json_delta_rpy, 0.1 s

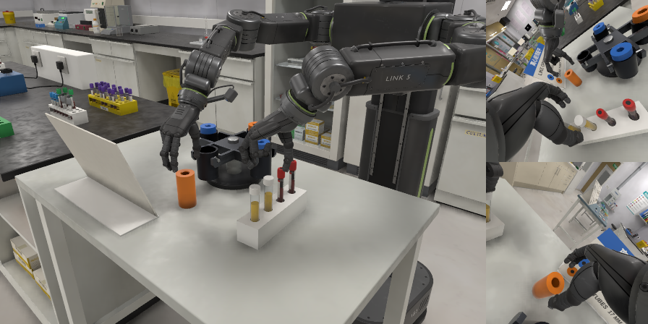R 711 -62 912, -1 0 -100, 97 26 0, 64, tips 13 1 105, 20 78 106, 6 77 105, -9 34 55, -18 33 50. L 645 127 945, 0 0 -100, -50 87 0, 53, tips 12 -6 104, 20 -72 105, 6 -72 105, -8 -34 55, -17 -32 50. Base. Camera 1102 586 1241, -59 -69 -41, -75 66 -1

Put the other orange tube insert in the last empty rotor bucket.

{}
